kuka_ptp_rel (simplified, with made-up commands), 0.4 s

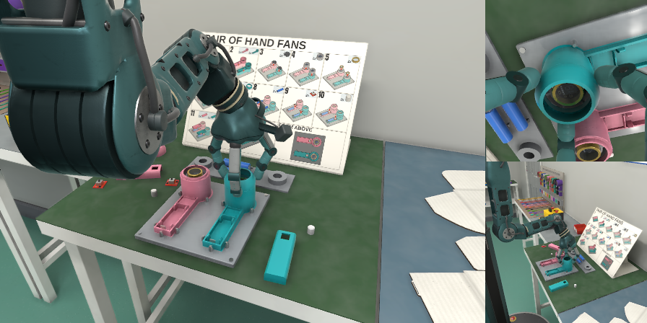R joints -38 -10 104 -36 -74 -116, 336 118 71, 1 -1 -100, -93 36 -2, 56, tips 0 -35 151, 32 19 152, -32 18 152. Torso joints 807. Base. Camera -22 -266 422, 59 62 -51, 72 -69 0

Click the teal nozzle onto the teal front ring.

PTP_REL {A1 0.00, A2 0.03, A3 -0.12, A4 -0.02, A5 0.06, A6 0.05}
GRIP(69.8)
SET_thumb({thumb_x 0.0, thumb_y -10.4, thumb_z 0.5})
SET_index({index_x 6.8, index_y 5.0, index_z 0.2})
SET_middle({middle_x -7.3, middle_y 5.3, middle_z 0.4})
